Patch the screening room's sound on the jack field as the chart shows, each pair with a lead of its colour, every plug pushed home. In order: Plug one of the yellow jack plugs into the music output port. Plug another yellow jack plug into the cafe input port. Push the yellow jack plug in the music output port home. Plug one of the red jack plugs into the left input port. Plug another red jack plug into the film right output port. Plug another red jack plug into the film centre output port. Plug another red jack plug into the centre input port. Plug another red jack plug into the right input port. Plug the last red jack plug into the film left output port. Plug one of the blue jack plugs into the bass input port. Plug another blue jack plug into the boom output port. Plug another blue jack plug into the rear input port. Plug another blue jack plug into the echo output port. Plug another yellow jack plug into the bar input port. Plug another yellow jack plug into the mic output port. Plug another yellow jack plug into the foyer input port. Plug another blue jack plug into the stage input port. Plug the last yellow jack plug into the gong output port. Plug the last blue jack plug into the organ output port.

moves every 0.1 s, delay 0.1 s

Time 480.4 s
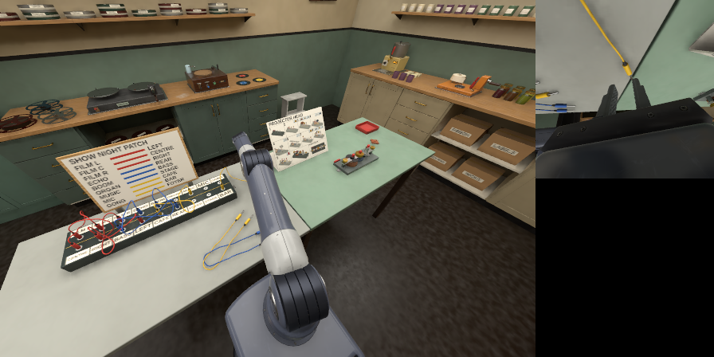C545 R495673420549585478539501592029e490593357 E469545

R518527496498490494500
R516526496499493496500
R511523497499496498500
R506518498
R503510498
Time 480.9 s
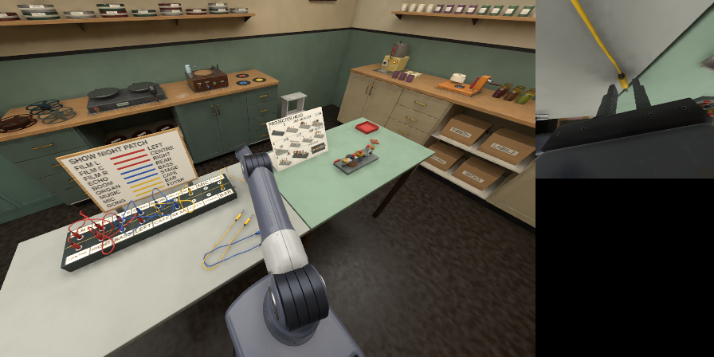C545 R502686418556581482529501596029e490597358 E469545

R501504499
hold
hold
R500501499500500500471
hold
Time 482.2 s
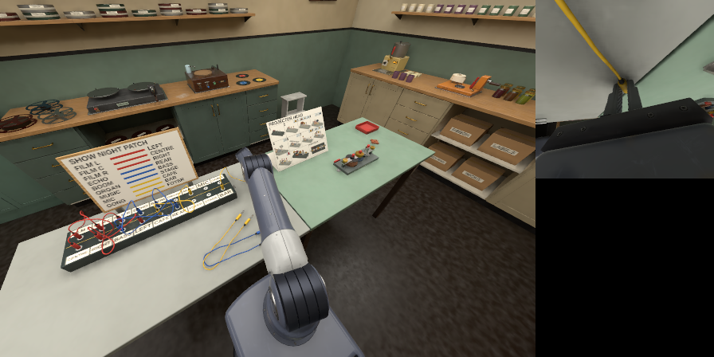C545 R502687418557580482529501596012e490597358 E469545

R496470501504502499500
R494458501509503498500
R492449501516505496500
R490445501522507495500
R486444500527508496500
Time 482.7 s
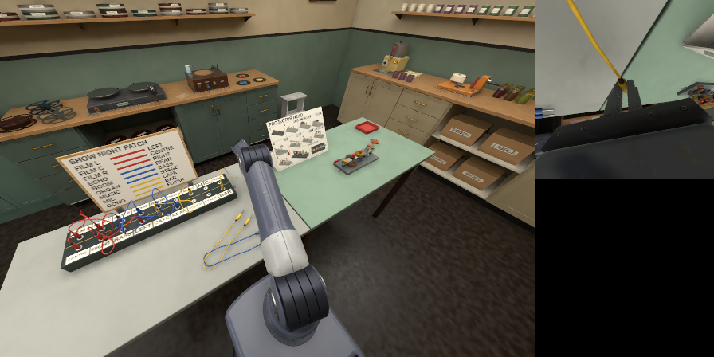C545 R499670419559580490533487594012e489583353 E469545

R481447498530507499500
R475449497531506502500
R469452497532506505500
R463457496532505509500
R457461495533503513500
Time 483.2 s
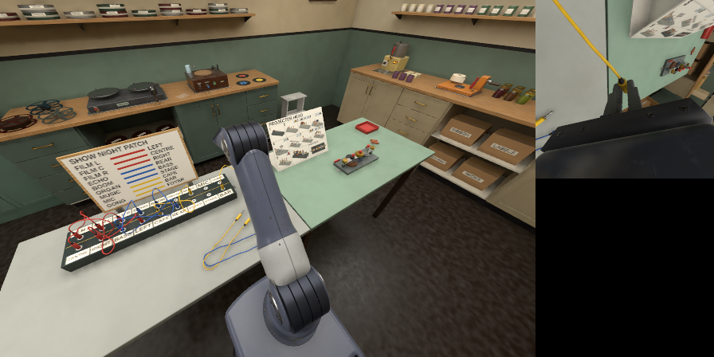C545 R485639419558575532546437563012e484553331 E469545

R453467493531501517500
R449473491529500521500
R445480490526500524500
R444488490522499527500
R442497490518498530500
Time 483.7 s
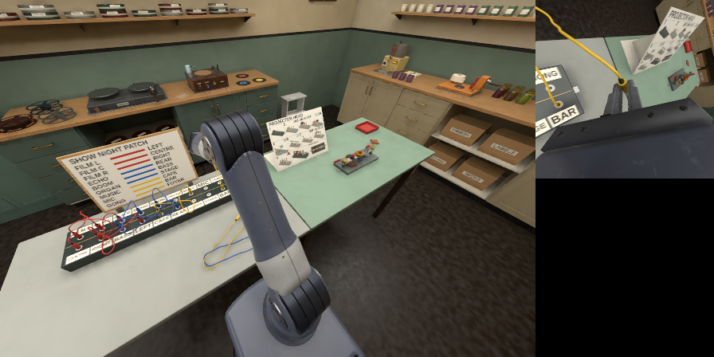C545 R456625415533564570572435524012e481543316 E469545

R442504488513498532500
R443513488508498533500
R448522488504498532500
R456531489500499528500
R464538491497499522500
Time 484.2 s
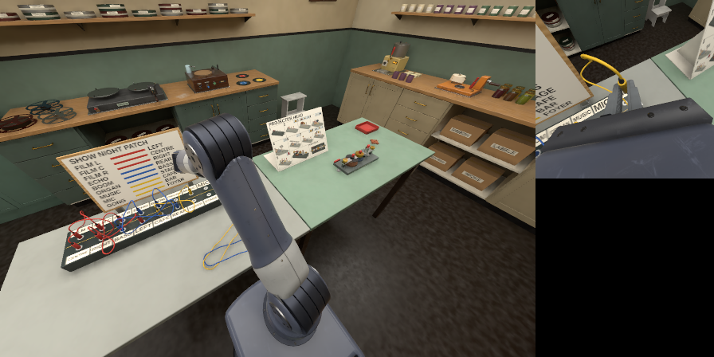C545 R425632408495558581597483518012e475545314 E469545

R478542495497499512500
R489545497498499505500
R496543499
R500541500
R501532500
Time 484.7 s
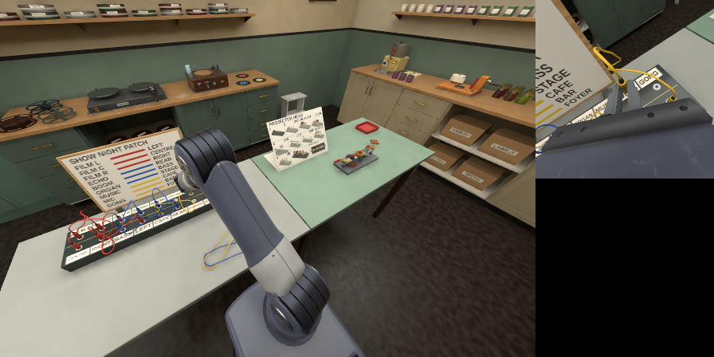C545 R416655406485560579598499519012e465557322 E469545

R502522499
R502511499
R502505499
R501501500
hold
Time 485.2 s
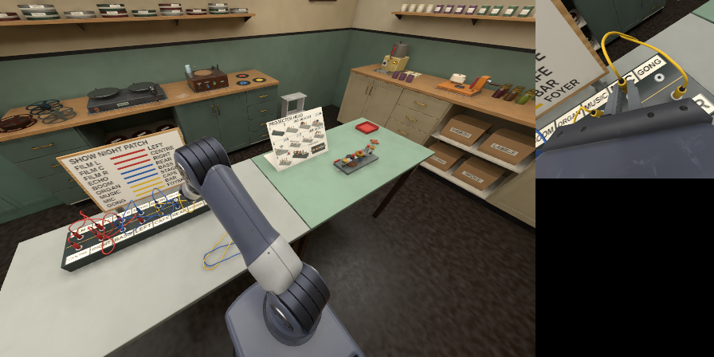C545 R416664406485560579598499519012e463561324 E469545

hold
hold
hold
hold
R502499500
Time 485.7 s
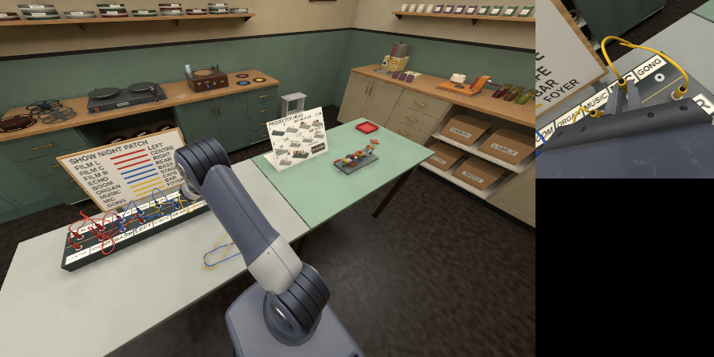C545 R416664406485560579598499519012e463561324 E469545

hold
hold
hold
hold
hold
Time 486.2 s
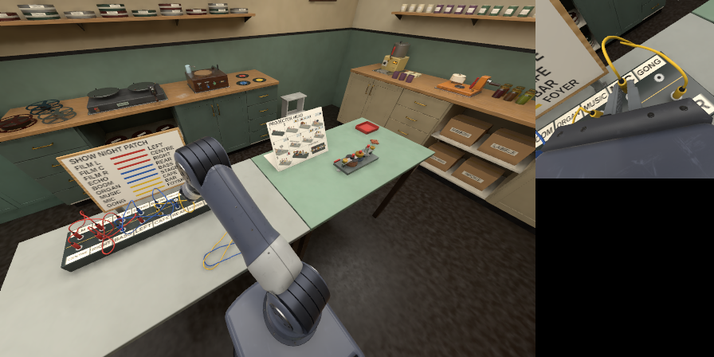C545 R417664406485560579598499519012e463561324 E469545

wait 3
R502500499
R503501499
R503503499
R501504499
R501505500
R501505500
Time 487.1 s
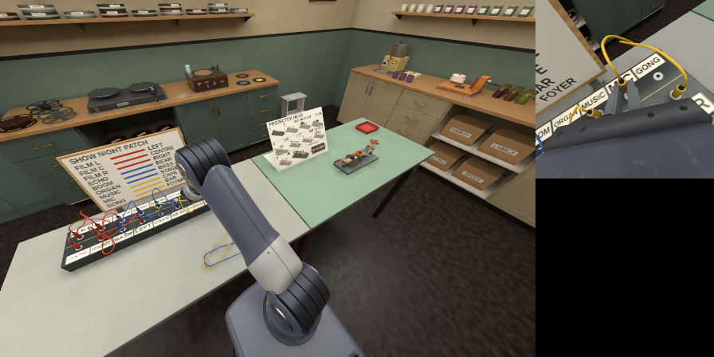C545 R417666406485560579598499519012e463563325 E469545

R502505500
R502505500
R502505500
R502506499500500500500
R502507499
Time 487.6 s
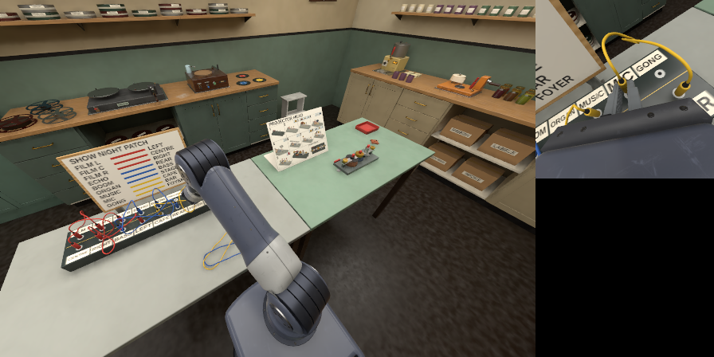C545 R417668406484559579598500520012e462564326 E469545

R502508499
R502507500
R502508500
R502510500
R502511500
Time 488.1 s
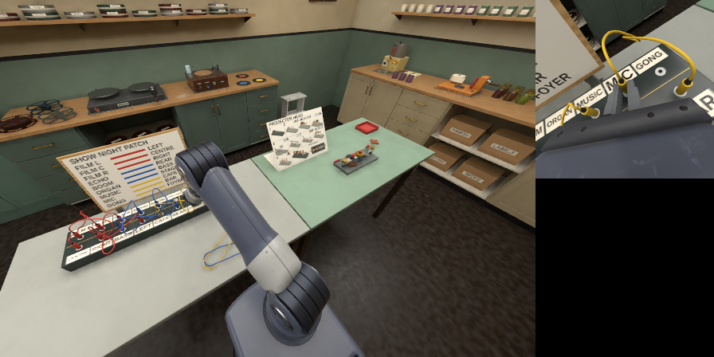C545 R417670406484559579598500520012e461566326 E469545

R502513500
R502513500
R502511500
R502511500
R502512500
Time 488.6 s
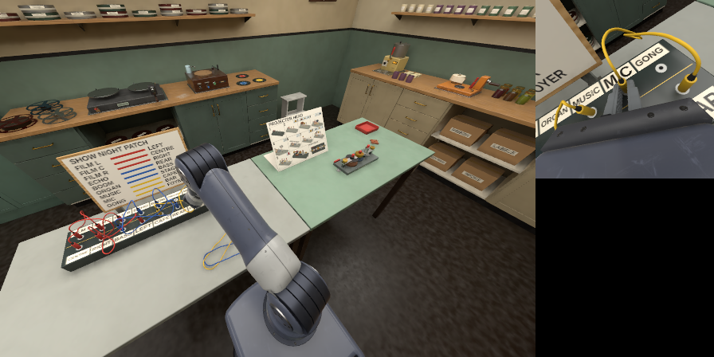C545 R416673406484558580598500520012e460568327 E469545

R502510500
R502508500
R502505500
R502503500
R502500500
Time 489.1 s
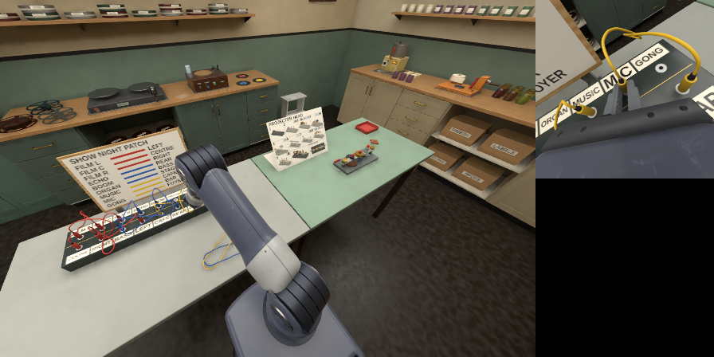C545 R417673406484559579598500520012e460568327 E469545

R502499500
R502498500
hold
hold
R502498500500500500514
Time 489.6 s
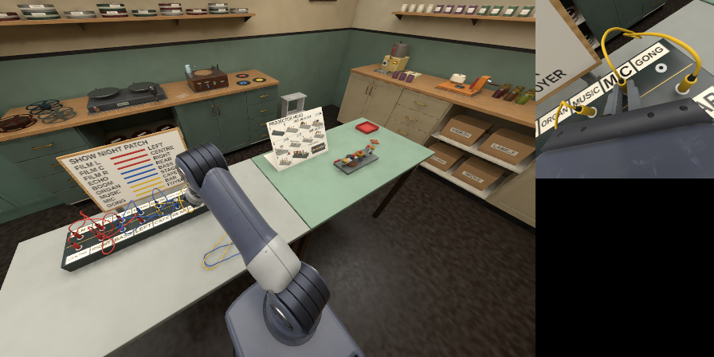C545 R417673406484560578598500520012e461567327 E469545

hold
hold
hold
R501498498
R502493494
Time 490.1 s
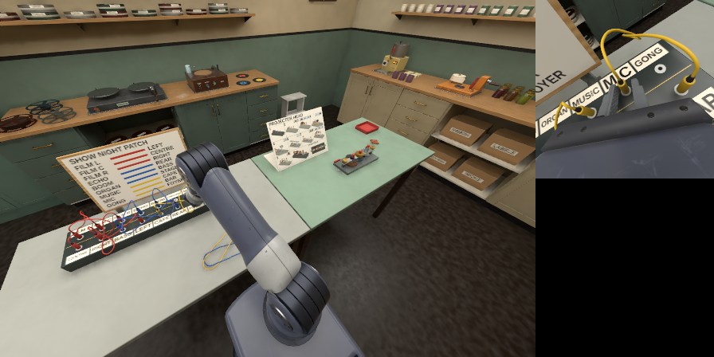C545 R417672406484560578598500520026e461567327 E469545

R503485487
R505475478
R507466472
R508460468501500499500
R509456468503497495503
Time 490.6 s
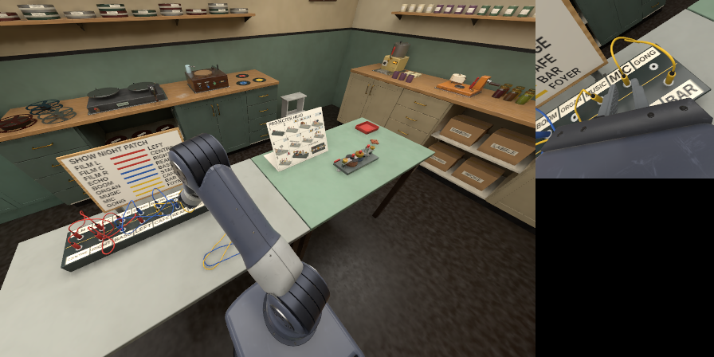C545 R419658394484559579598499520026e466553316 E469545

R510451473505493489500
R513449479507489482500
R516452483508486475500
R519458485508485470500
R521465483508484468500
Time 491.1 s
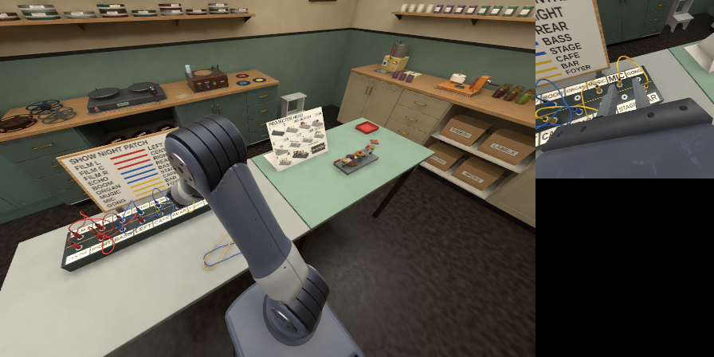C545 R426632383488554583584461538029e479537300 E469545

R523476482506485467500
R524486481503485466500
R523495481501485466500
R523502481499486466500
R522510482497486466500
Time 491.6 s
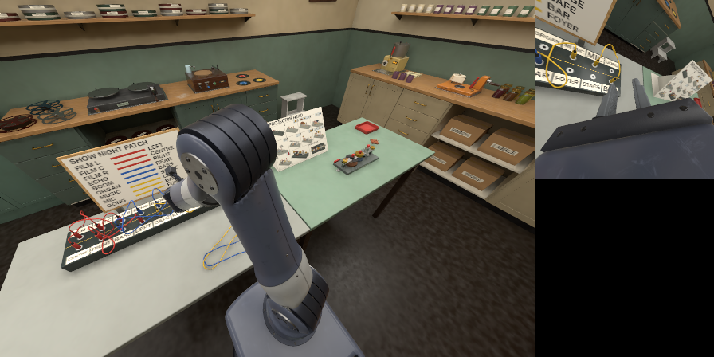C545 R437626373496554584537423552029e487531293 E469545

R521516482496486466500
R520522483494486466500
R519527484493486466500
R518530486492486467500
R516534487490486467500
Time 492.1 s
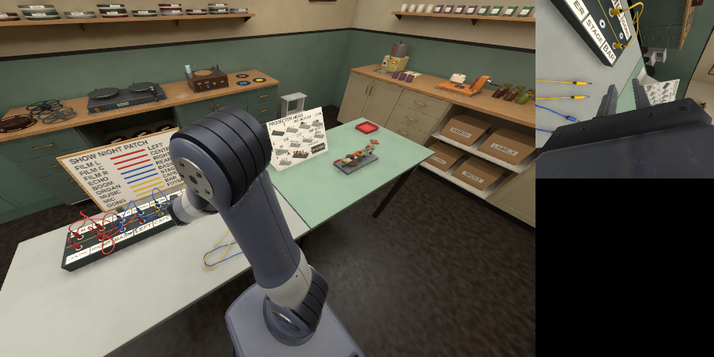C545 R449639363512561578464430561029e483532293 E469545

R515538489489487468500
R513541490488487468500
R512543491487487469500
R510545492486488470500
R508541494488489474500
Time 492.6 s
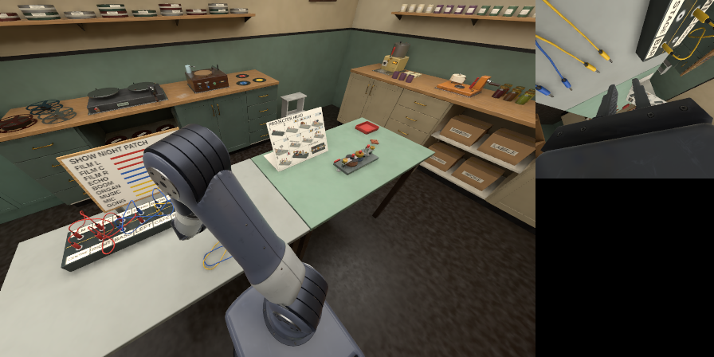C545 R456661358533565568420481557029e465545301 E469545

R506531496491492483500
R505519497494496490500
R503509499
R501502500
hold
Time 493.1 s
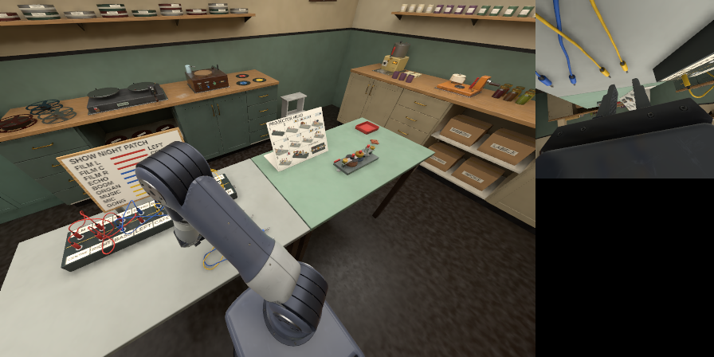C545 R458671356540565565414501551029e458553305 E469545

hold
R504502505500500500497
R507506511
R511512518500499500500
R513516522
R513521521
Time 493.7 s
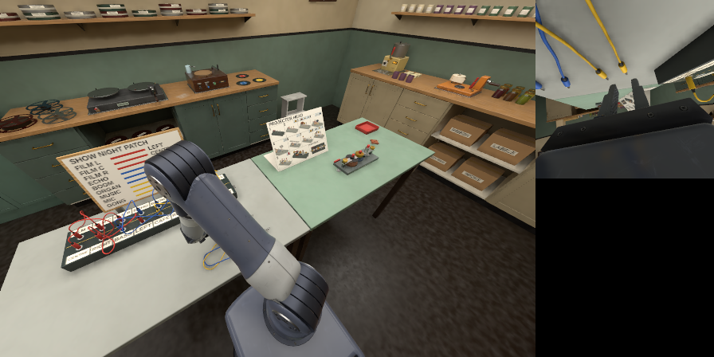C545 R461676364539565565414502551026e458557312 E469545

R511523518
R508521512
R505516506
R502510502
R501505500
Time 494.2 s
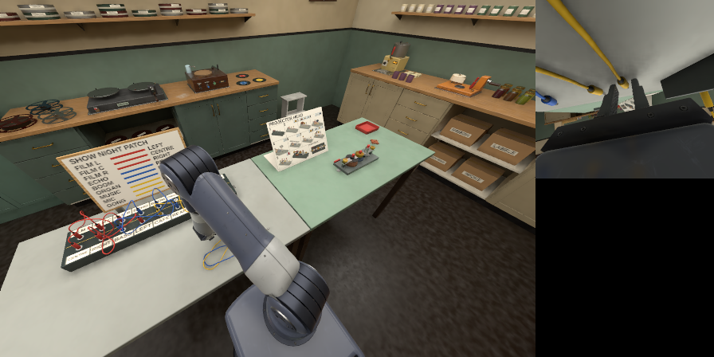C545 R465686369539565565414502551026e456565320 E469545

hold
R501501500500500500474
hold
hold
hold
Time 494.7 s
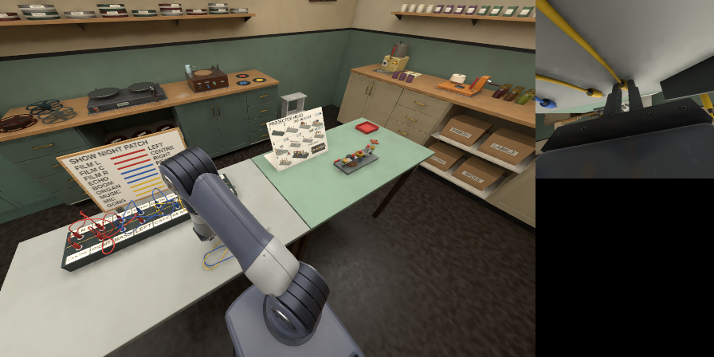C545 R464686369539564566414501550013e456565320 E469545

hold
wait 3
R502495498
R500487496500501501500
R497478496501503504500
R496474496502506509500
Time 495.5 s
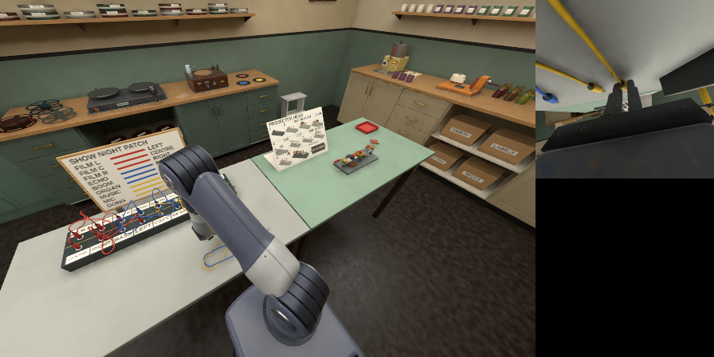C545 R464681368539565565415499552012e458561317 E469545

R493476498504512516500
R490480500506517523500
R486484503507519526500
R483486505508520528500
R480487507507520529500
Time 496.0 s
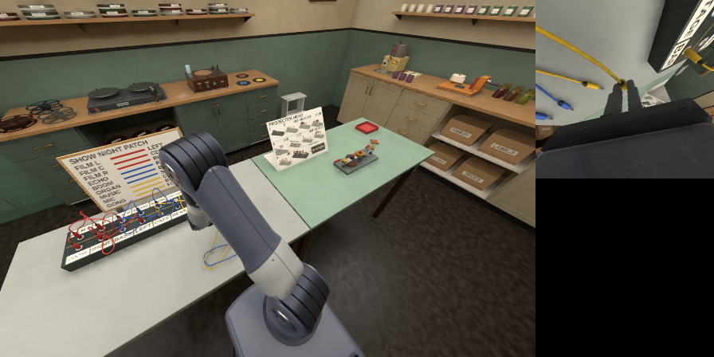C545 R457671369530572563443461572012e466550312 E469545

R476488507506520529500
R473488508505520529500
R471489509505520529500
R469489510504521530500
R468491510502521530500
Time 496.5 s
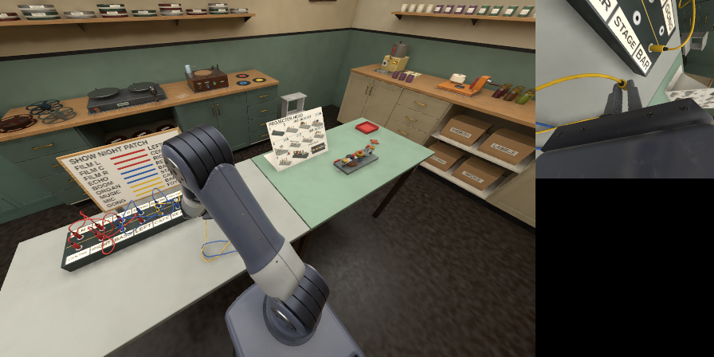C545 R443666373514577562497438578012e469547310 E469545

R467491511501521530500
R467492511501521530500
R467493510500521530500
R467494510498521530500
R468495510496521529500
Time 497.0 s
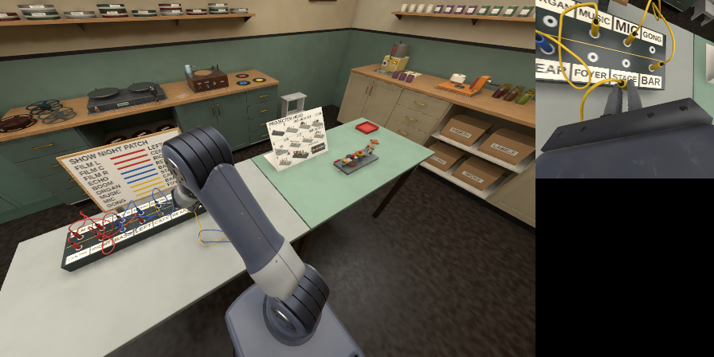C545 R423662380493579561565457563012e468548311 E469545

R470497509495520528500
R472500509495519526500
R477502508496516522500
R483505505497511516500
R490507503498506509500
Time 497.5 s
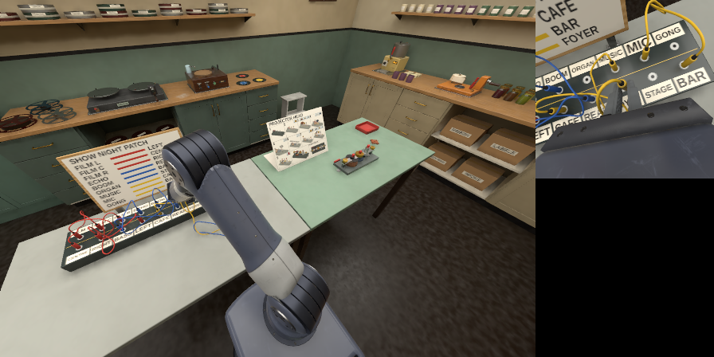C545 R409663384479578559592496539012e465553314 E469545

R496505501499503504500
R500502500
hold
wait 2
R501500499
R501502499
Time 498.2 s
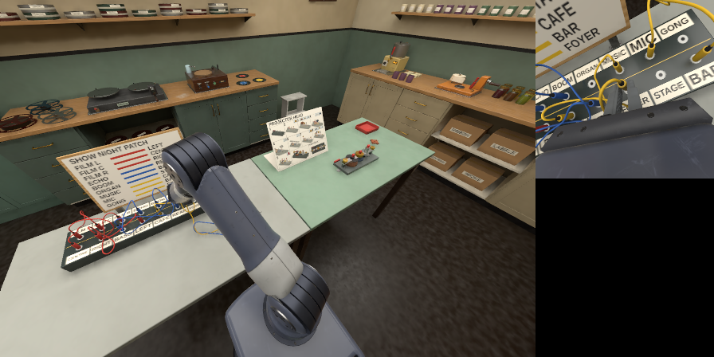C545 R407664384478578559593499536012e464554315 E469545

R500504499500500501500
R501505499
R501505499
R501505500
R501505499
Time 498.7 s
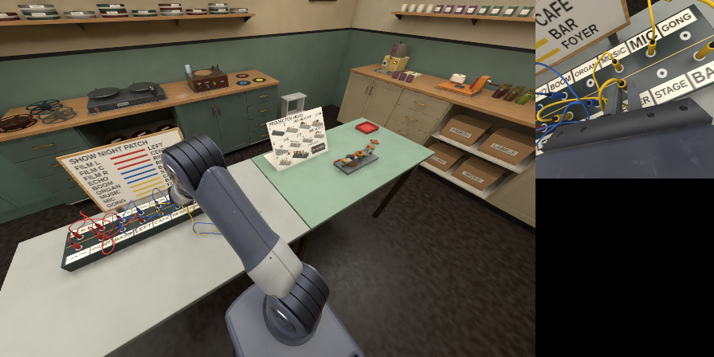C545 R407667384477577559593500536012e463555316 E469545

R501505499
R501505499
R501505499
R501507499
R501508499
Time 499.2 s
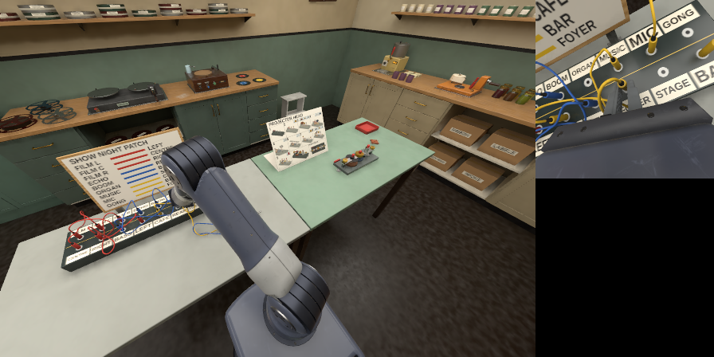C545 R407670384477577559593500536012e461557317 E469545

R501507499
R501508499
R501509499
R501511499
R501513499
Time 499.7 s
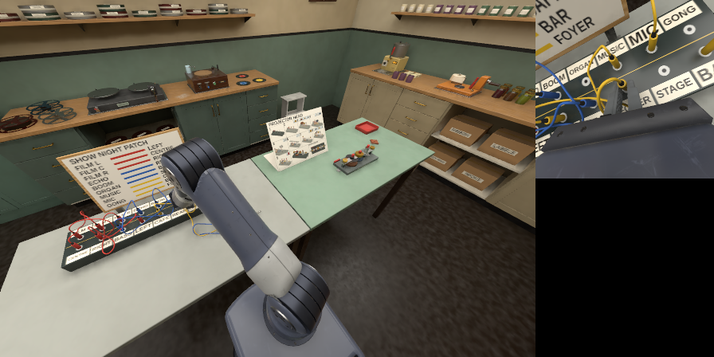C545 R407671385477577560593500536012e460559318 E469545

R501512499
R501511499
R501511499
R501512499
R501510499
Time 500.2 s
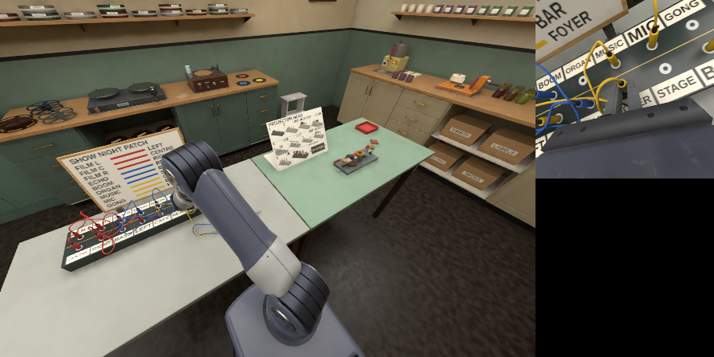C545 R407674385477576560593500536012e459560319 E469545

R501508499
R501505499
R501503499
R501500499
R501499499
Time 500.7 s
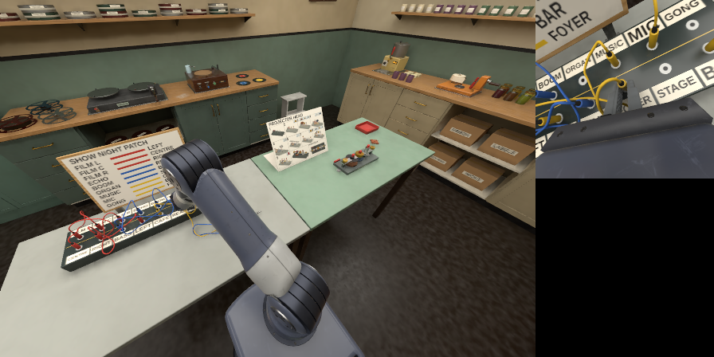C545 R407673384477577559593500536012e460559318 E469545

hold
hold
R501499499499500500514
hold
hold
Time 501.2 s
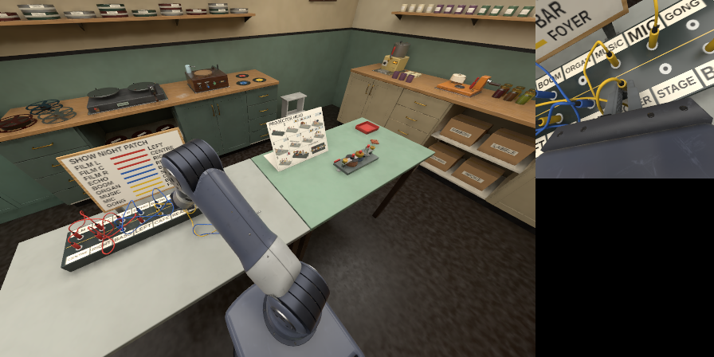C545 R407674384477578559593500536013e460559318 E469545

hold
R502497499
R503492496
R504483491
R507472485
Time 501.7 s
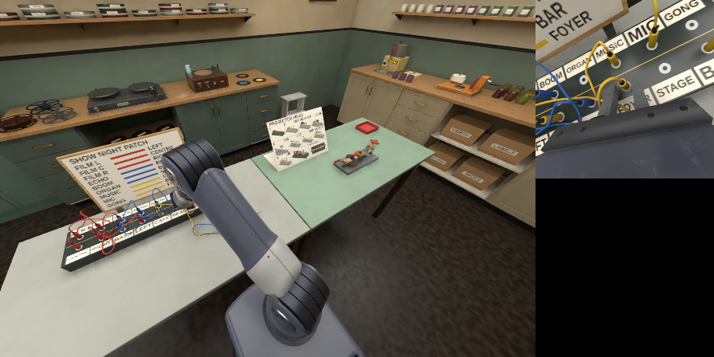C545 R408671383477578558593500536026e462556316 E469545

R510462480501499499500
R512455478502497497500
R516454481504494492503
R521455487507490485500
R527462492508486478500
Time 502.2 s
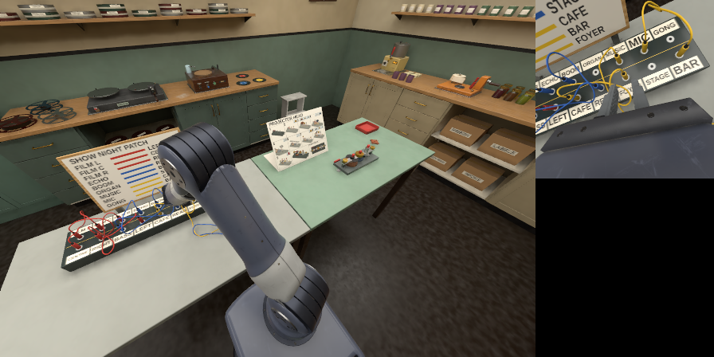C545 R414649373480577561590491542029e474540303 E469545

R534469495507483472500
R539478496505482468500
R543487497503483467500
R544496496500484466500
R544504496496485466500
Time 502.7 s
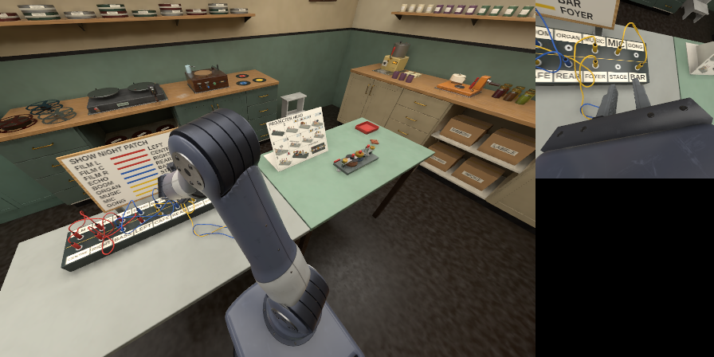C545 R433637371501576565554445564029e483533296 E469545

R542511495493487467500
R542517495490487466500
R539522495488487467500
R535526495486488468500
R530530495484489470500
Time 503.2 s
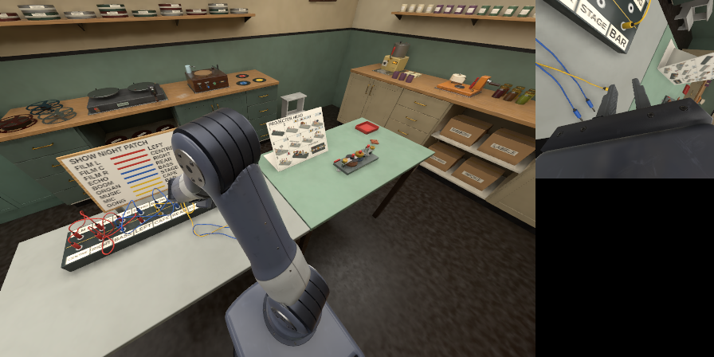C545 R455645368533576556497442581029e479537302 E469545

R528535496481488470500
R524537496480489472500
R520539496480490474500
R515536496482491478500
R511528497486493484500
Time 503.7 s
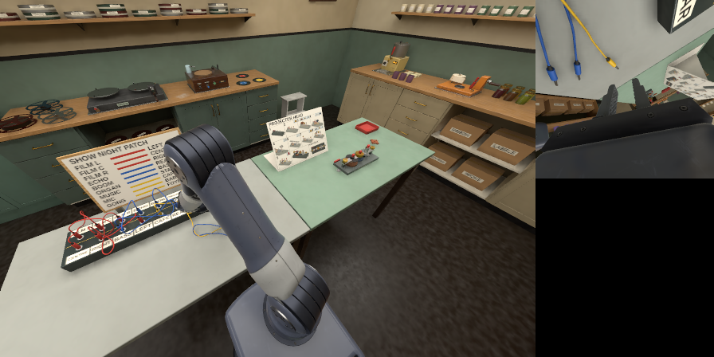C545 R468665365562568539458486590029e464554316 E469545

R506517498492496491500
R503508499
R501502500499500500500
hold
R501499500500500500500
